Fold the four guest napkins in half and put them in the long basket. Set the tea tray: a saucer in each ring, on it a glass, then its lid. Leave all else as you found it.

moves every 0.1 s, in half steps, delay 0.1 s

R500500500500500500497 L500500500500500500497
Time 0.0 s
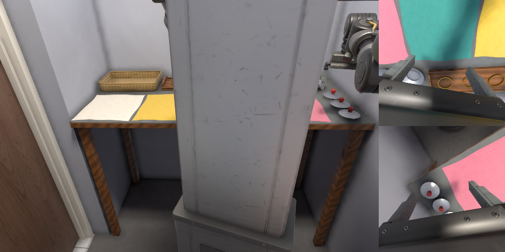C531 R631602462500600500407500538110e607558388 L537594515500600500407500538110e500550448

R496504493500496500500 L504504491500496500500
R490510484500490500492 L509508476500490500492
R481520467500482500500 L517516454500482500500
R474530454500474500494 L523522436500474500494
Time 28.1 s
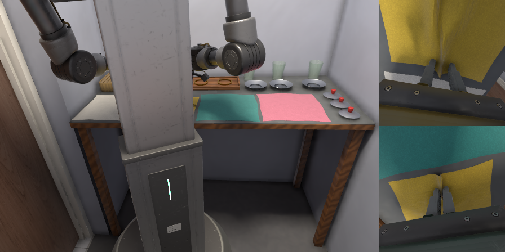C531 R492632501499600500489500401007e538561441 L448632506500600500489500401028e411561440

L499508496
hold
hold
L499506496498500500493
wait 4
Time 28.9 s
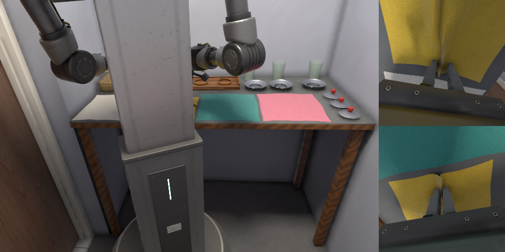C531 R492632501499600500489500401007e538561441 L448632506500600500489500401022e411562440

L498508498
L498508498498502500497
hold
L499506496498500500500
hold
L499506496498500500494
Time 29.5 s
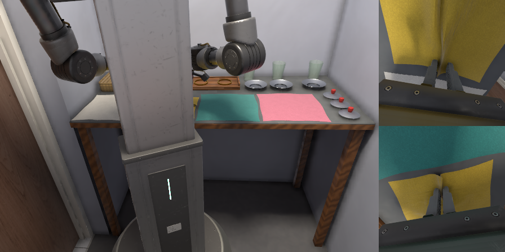C531 R492632501499600500489500401007e538561441 L448632506500600500489500401020e411562440

hold
hold
hold
L498508498500500500496
hold
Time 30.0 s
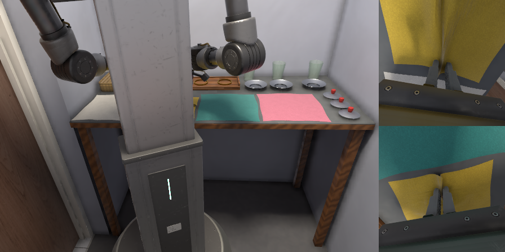C531 R492632501499600500489500401007e538561441 L448632506500600500489500401012e411562440

L497506497
hold
L498506498498500500494
L498506498498500500494
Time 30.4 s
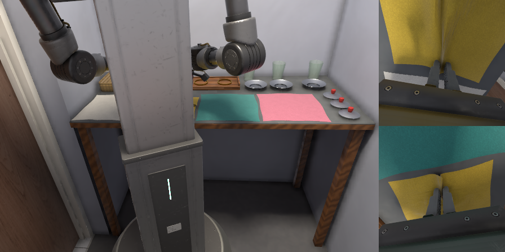C531 R492632501499600500489500401007e538561441 L448632506500600500489500401011e411562439

hold
hold
hold
hold
L500508498
hold
L500506498
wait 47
R502496502500500498500 L500500498500500502500
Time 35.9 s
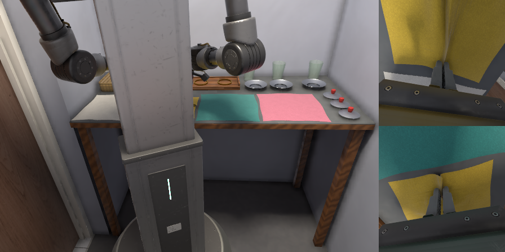C531 R492632501499600500489500401007e538561441 L448632506500600500489500401003e411562440

R502488502 L500492498
R500476502502500498500 L500478498
R500466500 L500466500502500500500
R500460500504500499495 L500458500504500499500
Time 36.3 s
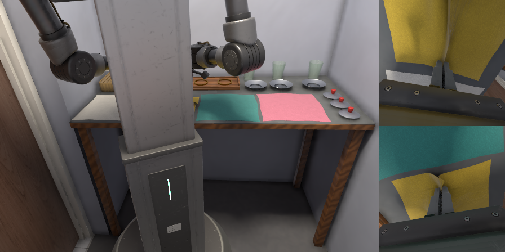C531 R492629501501600501489501401003e538561441 L448629506499600500489500401003e410562439

R500456500 L500456500504500499500
R500454502504498499500 L500454502504500499500
R501452504504500499500 L498452502504500499500
R499454506506500499500 L499454506506498499500
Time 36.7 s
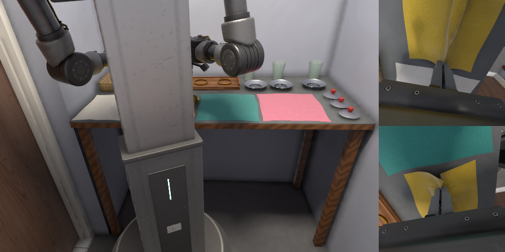C531 R493620502501600503489503401002e536561438 L448621506500600503489503401003e408562438

R498454511508500500500 L500454508508498500500
R497456515512498499500 L499456515510500500500
R498456519514500497500 L496456519512500499500
R497458523514500497500 L495458526514500499500
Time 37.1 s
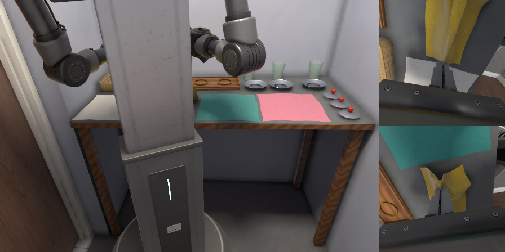C531 R492611504501600509489509401002e538560437 L447612508500600509489509401003e406562438

R496458529516500499500 L496458528516500499500
R495460532516498499500 L494460530518500498500
R494460530518498498500 L494460528518500498500
R494464528516500499500 L494464528516498497500
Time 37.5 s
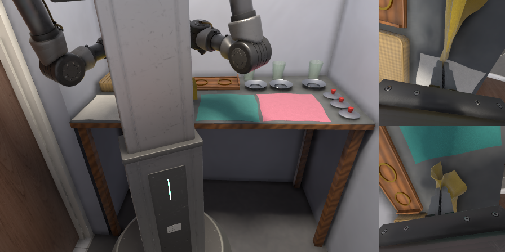C531 R492603509503598520490520402002e544561444 L447604513501598520490520403003e401562440

R497468525516500499500 L495468526516500497500
R496474521512500499500 L496474521512500499500
R497480515510498500500 L497482515510500500500
R498488511 L500488508
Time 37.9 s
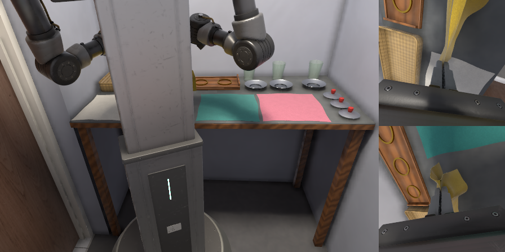C531 R491597514503595530490530405002e548561453 L446597518502595530490530405003e397561443

R501496504502500500500
R500500500
hold
hold
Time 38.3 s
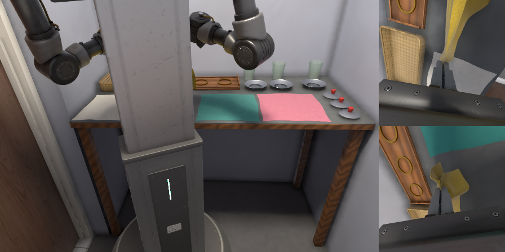C531 R491596514503595531490531405002e549560454 L446597519503595530491531405003e396561443

hold
hold
hold
hold
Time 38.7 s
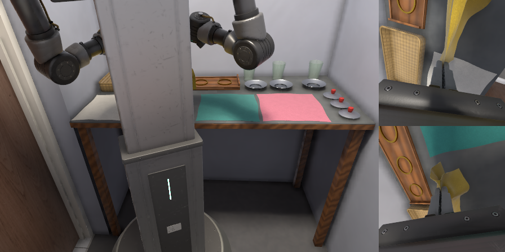C531 R491596515503595531491531405002e549561454 L446597519503595530491531405003e396561443

hold
hold
hold
hold
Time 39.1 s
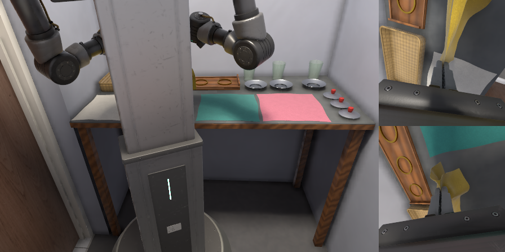C531 R491596515503595531491531405002e549561454 L446597519503595530491531405003e396561443

hold
hold
hold
hold
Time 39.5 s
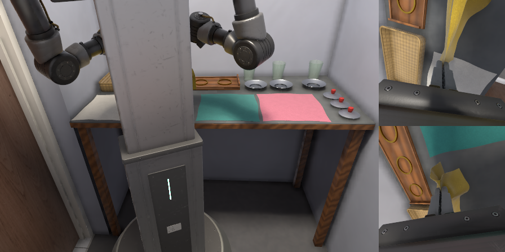C531 R491596514503595531491531405002e549561454 L446597519503595530491531405003e396561443

hold
Le507502494
R494502501 L495500503
R487506507502498500500 L485502507502498500500
R476508513504498499500 L474506514504498499500
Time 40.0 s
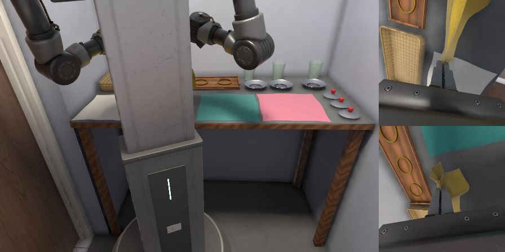C531 R490597515503595531490531405002e549561454 L445597519503595530490531405003e397562442

R466510522506498499500 L461510520506500499500
R452514526506500501500 L452514526508500498500
R447516530508500500500 L445516530508500498500
R443516530508502500500 L441516531508500498500
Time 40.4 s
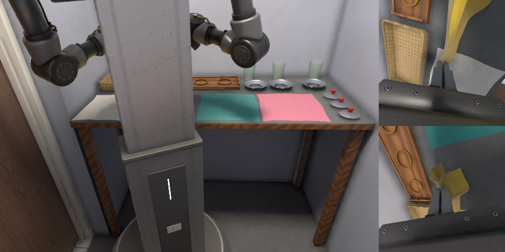C531 R484599518504594534492534406002e547561463 L439599522503594534491534406003e395562440

R441514529508500498500 L439514531508502500500
R438512525506500499500 L436512528508502500500
R435508522504500501500 L434508526506500501500
R437506522502500502500 L433508522
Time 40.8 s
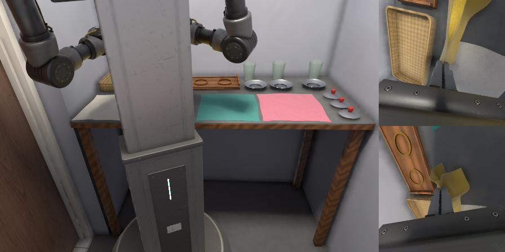C531 R473602524505592539491539408002e540561478 L428601528504592538490539408003e393563437

R435504520 L433506520502500500500
R434504518502500500500 L434504518502500500500
R432502517 L432500517
R434500516 L432500517
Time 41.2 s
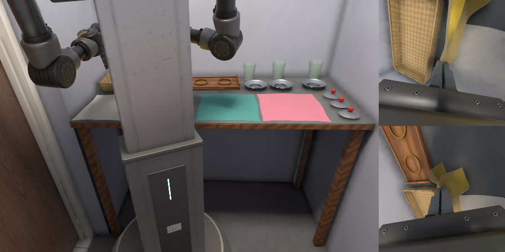C531 R460603528504592540491540409002e530561487 L415603532505592540491540409003e396563435

R432500517 L432500517
R434502518 L432502518
R435502522 L435502522e497494523
R441502529 L439502529502498502500
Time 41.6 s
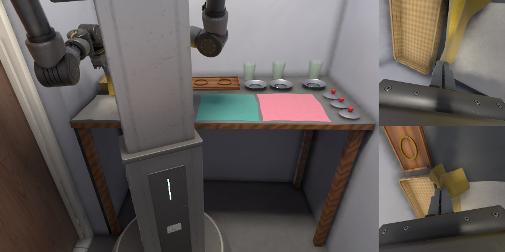C531 R446603531504591541491541409002e515558495 L400603536505591540491540409003e400563438

R445504538502500500500 L443504539
R458506544 L457506546502500502500
R477506546504500499500 L475506548504500499500
R493506544504500501500 L493506544
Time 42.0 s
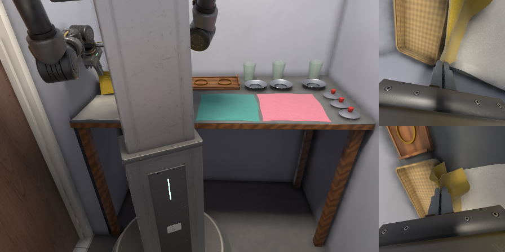C531 R437604538505591541491542409002e508555501 L391604542504591541491541409003e397561444

R502504540 L502504538504500499500
R506506538502500502500 L506504536
R506506536502500500500 L505506534504500501500
R504508536504500499500 L504508536
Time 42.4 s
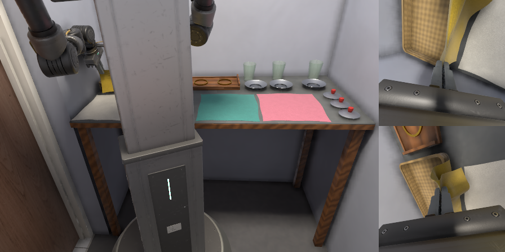C531 R436605546504590543491543410002e507552506 L390605550505590543491543410003e395559450

R504510536 L502510536
R506512536 L502510536502500500500
R506512536 L505512534
R505514534 L505514534
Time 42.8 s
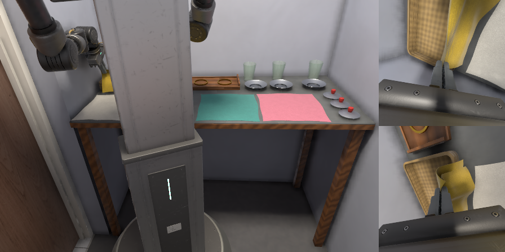C531 R437607553505589545491545411002e507549511 L391607557504589544491545411003e393557456

R503514532502500500500 L503514534
R503514534 L503516534
R505516532 L503516532
R505516534 L503516532
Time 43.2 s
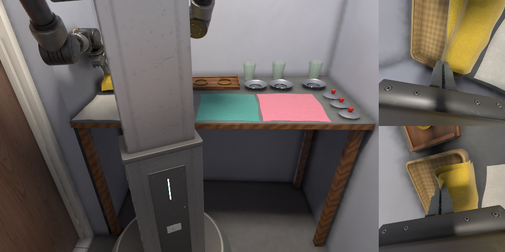C531 R437610559505589545491545411002e506546515 L392610564504589545491545411003e392554462

R505518532 L503516532
R503516532 L503516532
R502518530 L502518530
R502520530 L502518530
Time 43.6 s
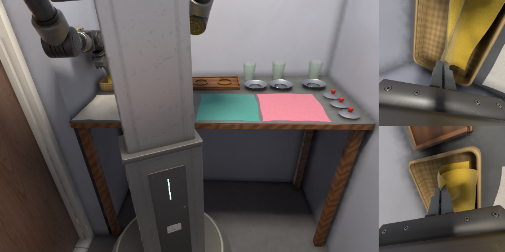C531 R438613566505589545491545411002e505543518 L392613570504589545491545411003e392550469

R504520530 L502520530
R504522528 L502522528
R504524528 L502524528
R504524528 L503526526
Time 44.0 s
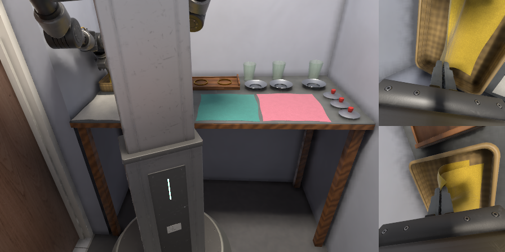C531 R439618572505589545491545411002e501540521 L393618577505589545491545411003e392542480

R503522524 L503522524
R502518518 L494516522502498502500
R501514514 L495510515e510440555
R502508510 L501506504500500500500e514456538
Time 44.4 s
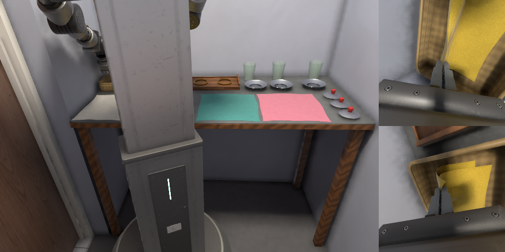C531 R439622576505589545491545411002e498539521 L393622581504589545491546411003e393533489

R503504503 L507504496e510478518
Le505494505
hold
hold
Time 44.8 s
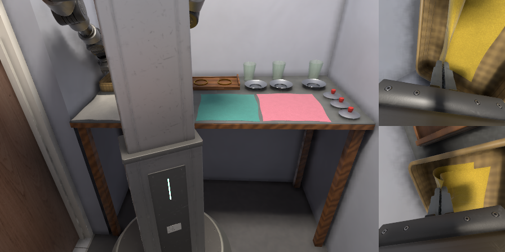C531 R439623577505589545491545411002e497538521 L394623581504589545491546411003e394527494

hold
hold
R501498504
R502498508
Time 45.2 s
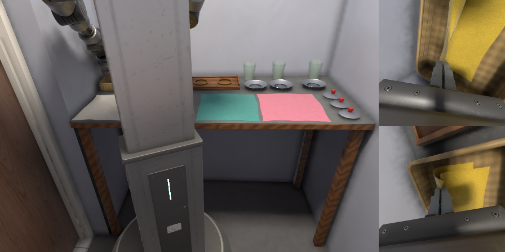C531 R439623577505589545491545411002e497538521 L394623582504589545491546411003e395527494

R501496512
R500498510
R501496512
R500498510
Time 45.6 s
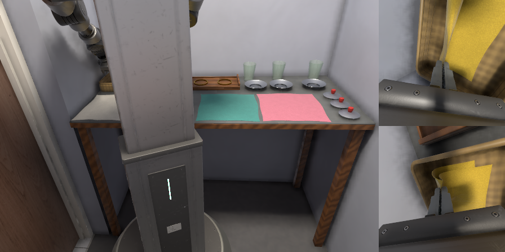C531 R439623579505589545491545411002e496537522 L394623582504589545491546411003e395528494

hold
R500498502
hold
hold
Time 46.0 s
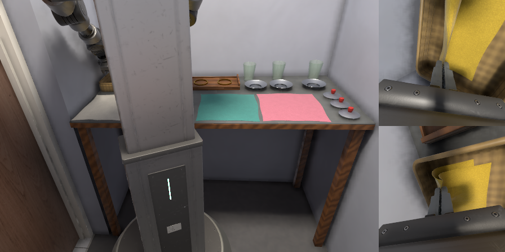C531 R439622580505589545491545411002e495537522 L394623581504589545491546411003e395528494

hold
R500500500500500500518 L500500500500500500518
hold
R500500500
R500500500
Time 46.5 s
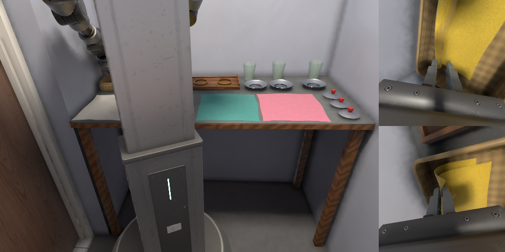C531 R439622580505589545491545411019e495537522 L394623581504589545491546411021e395527494

hold
hold
R500500500500500500520 L500500500500500500520
hold
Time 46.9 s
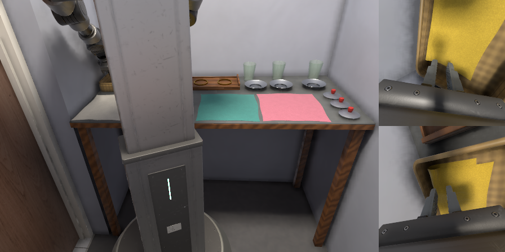C531 R439622580505589545491545411027e495537522 L394623581504589545491546411021e395527494

hold
hold
hold
hold
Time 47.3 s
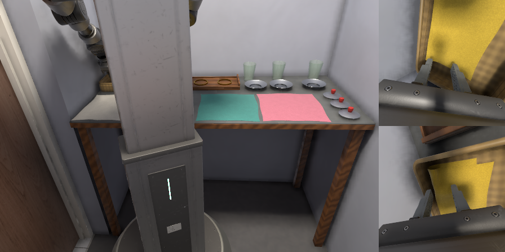C531 R439622581505589545491545411040e495537522 L394623581504589545491546411041e395527494

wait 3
R500492498 L500494502e506524482
R500482498 L500484502
R502468498 L500472498
R501458496 L499460496
R500452490e524500509 L498452492
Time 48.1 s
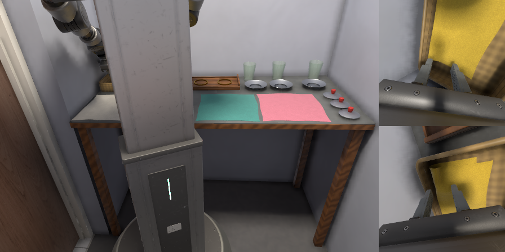C531 R439618580505589545491545411040e499537523 L393619582504589545491545411041e397537486

R499452484498500500507 L499450486498502500506
R496456472 L499456476
R496464460496500501513 L499464467496500501512
R494474450496500501500 L498472462496500499500
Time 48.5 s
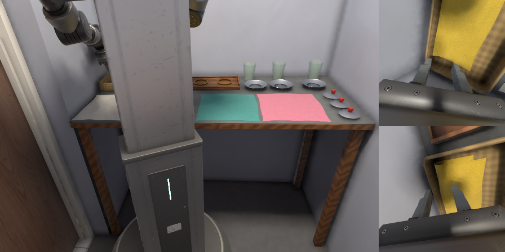C531 R439610577504589544491545411047e502538524 L393611579505589544491545411047e399542480

R493478448496500501505 L498476460496500499505
R495482450496500501500 L496480460496500501500
R495484458496502501500 L498484464496500501500
R497488466496502499500 L498488472496500501500
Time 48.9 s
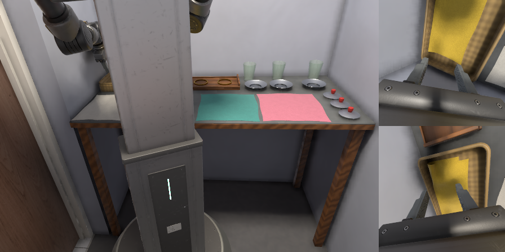C531 R438605567504591542491542410058e504544517 L393605571504591542491542410058e402549470

R497492474 L498492480
R499494486 L500496490498500500500
R499498494500500500503 L499498496498500500503
hold
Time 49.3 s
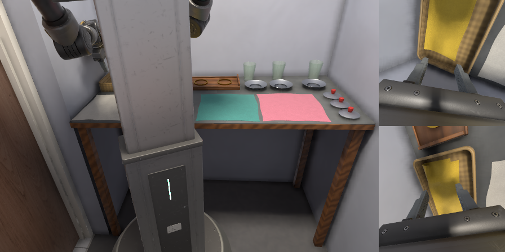C531 R437603562504591541491541409058e504546515 L392604567504591541491541409058e402551468

hold
hold
hold
hold
R497504478496500501500 L499504478498500500500
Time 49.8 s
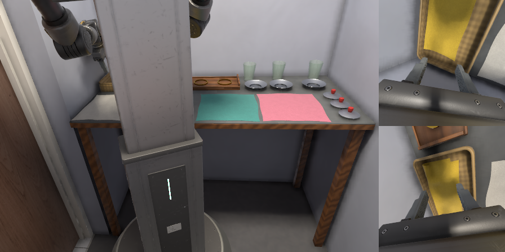C531 R437603562504591541490541409061e504546515 L392604567504592540491540409061e402551468

R492510455494498501503 L497510456496500499503e492522463
R489516429492498502500 L493516428492500500500
R486518417490500500504 L490516416492500500505
R487522411488500501500 L491520410490500500500
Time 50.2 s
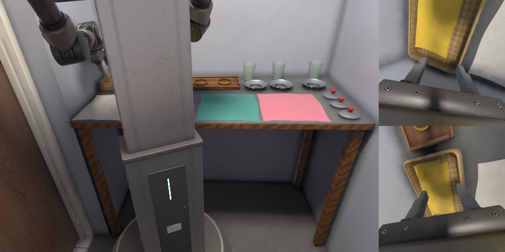C531 R436606553503593537491537408065e503549510 L392606558504593537491537408066e401554462

R488526413486500501500 L492524414488500501500
R490530412486500501500 L490530414484500503500
R488534415484500501500 L490534414482502504500
R488536415480500502500 L488536415480502502500
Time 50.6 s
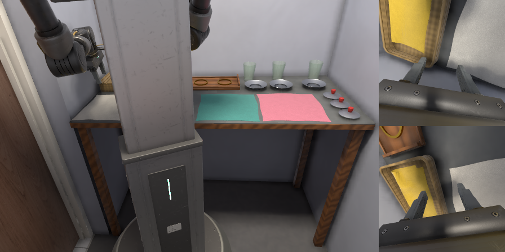C531 R434611536503596528491528405065e502554499 L390611541503596529490529405066e401559450

R488538417478502503500 L486538417478500501500
R488542415478502503500 L489542419478500501500
R488546417478502503500 L491546418478500503500
R490546424480500502500 L490546426478502503500
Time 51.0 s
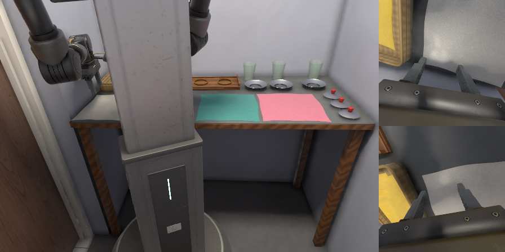C531 R431618520502599515489515402065e500558489 L388618525502599515489515402066e400562441

R492544434482500502500 L490544435480500502500
R493542446484500501500 L493542448484500501500
R495540458488500502500 L495542458488500502500
R499532474492500502500e497498505 L499532474492500502500
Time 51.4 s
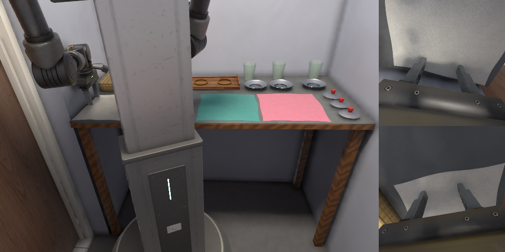C531 R430627508501600503489503401065e498559484 L386627513501600503489503401066e398563435

R501526484494500501500 L498524482
R498514492 L500512492498500500500
L499506496
hold
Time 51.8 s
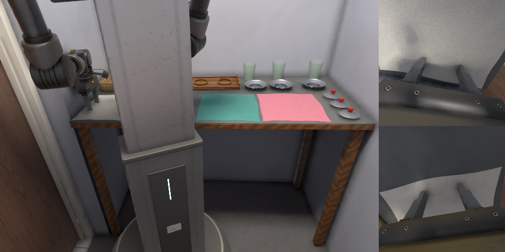C531 R430631505500600500489500401065e498559484 L386631510500600500489500401066e397564434

hold
R502500500 L500502500
R502504500 L500504500
R500506500 L500506500
R500506500 L500506502
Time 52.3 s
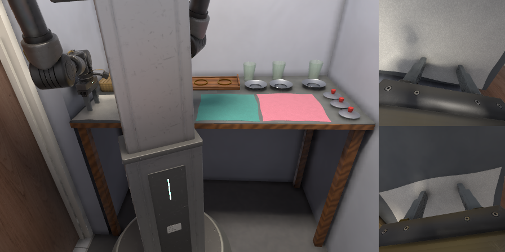C531 R430632505500600500489500401065e498559485 L386632510500600500489500401066e397564434

R500506500 L500508500
R500508500 L500508500
hold
hold
